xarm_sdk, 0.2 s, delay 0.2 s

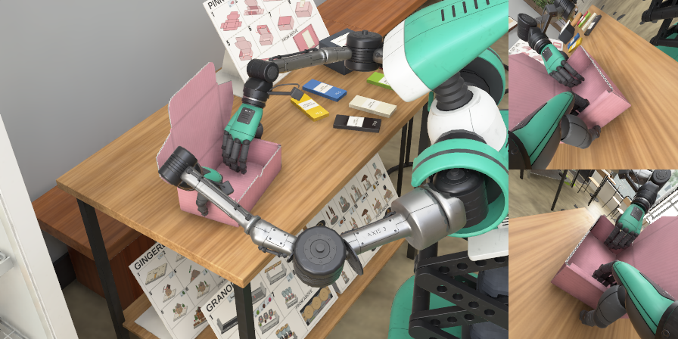R 607 -28 17, 5 0 -100, 25 97 1, 61, tips 15 9 124, 21 84 126, 4 85 126, -12 85 122, -27 87 109. L 652 175 26, 15 -1 -99, 22 97 3, 11, tips 15 -38 122, 21 -64 125, 4 -64 124, -12 -63 121, -27 -63 109. Base. Camera 213 1254 1040, 22 -75 -62, -97 -24 -6
right.set_servo_cartesian([607.2, -27.8, 17.3, 179.4, 2.9, 165.7])
right.set_gripper_position(536)
right.move_thumb(14.7, 8.9, 124.4)
right.move_index(21.1, 84.3, 125.6)
right.move_middle(4.0, 84.7, 125.5)
right.move_ring(-12.3, 84.5, 122.0)
right.move_little(-27.4, 86.9, 109.4)
left.set_servo_cartesian([652.4, 174.5, 26.5, 178.4, 8.6, 166.8])
left.set_gripper_position(98)
left.move_thumb(15.1, -37.8, 122.5)
left.move_index(20.9, -63.7, 125.3)
left.move_middle(4.3, -64.2, 124.5)
left.move_ring(-12.3, -63.3, 121.1)
left.move_little(-27.2, -62.5, 109.0)
base.move(0.0, 0.0, 0.0)

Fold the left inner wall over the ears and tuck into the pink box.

right.set_servo_cartesian([607.7, -26.9, -6.3, 182.7, 2.6, 165.7])
right.set_gripper_position(613)
right.move_thumb(14.7, 9.3, 124.4)
right.move_index(22.0, 102.4, 124.0)
right.move_middle(4.0, 84.4, 125.6)
right.move_ring(-12.3, 84.7, 122.0)
right.move_little(-27.4, 86.8, 109.4)
left.set_servo_cartesian([655.6, 178.8, 22.1, 186.6, 8.1, 167.7])
left.set_gripper_position(4)
left.move_thumb(19.1, -59.0, 113.4)
left.move_index(20.0, -47.5, 119.7)
left.move_middle(4.2, -58.1, 122.5)
left.move_ring(-12.4, -60.4, 120.1)
left.move_little(-27.3, -60.6, 109.1)
base.move(0.0, -0.1, 0.0)
